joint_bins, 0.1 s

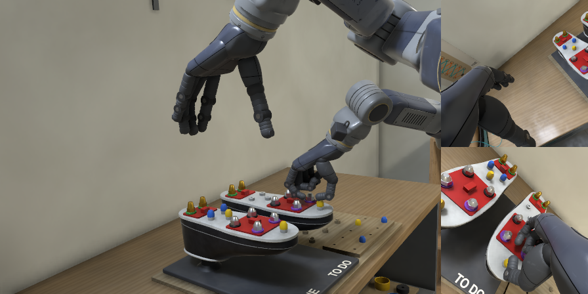R joints 38 57 -86 112 28 -85 57, 464 -74 160, 0 0 -100, 99 16 0, 10, tips 17 30 105, 17 66 108, 7 43 74, -10 40 65, -22 39 60. L joints -44 102 57 123 -81 -104 -77, 393 266 380, 0 0 -100, -100 0 0, 96, tips 15 12 123, 21 -106 124, 4 -106 125, -13 -107 122, -28 -104 102. Torso joints 675. Base. Camera 2 747 482, 64 -74 -20, -77 -64 -6

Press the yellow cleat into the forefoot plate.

129 126 126 127 126 130 128 29 128 128 128 128 128 128 128 128 128 128 128 128 128 128 128 128 128 129 127 128 128 129 255 128 128 128 128 128 128 128 128 128 128 128 128 128 128 128 128 128 128 128
